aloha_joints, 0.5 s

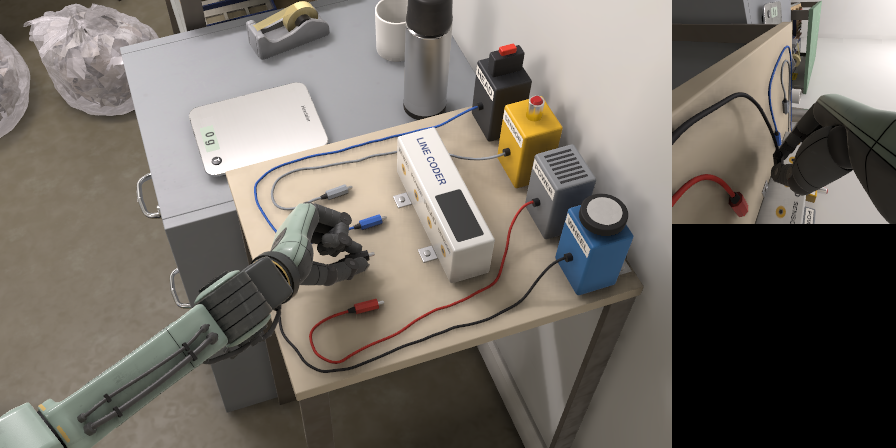R joints -45 -11 98 31 -28 -100, 424 385 41, 77 26 -59, -29 96 3, 0, tips 19 43 148, 21 71 151, 8 53 81, -13 49 73. Torso joints 754. Camera 463 -297 1029, -5 60 -80, 100 3 -4
[-0.780, -0.184, 1.703, 0.547, -0.490, -1.752, 0.00, 0.019, 0.043, 0.148, 0.021, 0.071, 0.151, 0.008, 0.053, 0.081, -0.013, 0.049, 0.073, 0.754]

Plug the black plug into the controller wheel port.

[-0.896, -0.030, 1.630, 0.353, -0.527, -1.531, 0.00, 0.020, 0.054, 0.145, 0.023, 0.060, 0.148, 0.008, 0.054, 0.076, -0.013, 0.050, 0.068, 0.754]
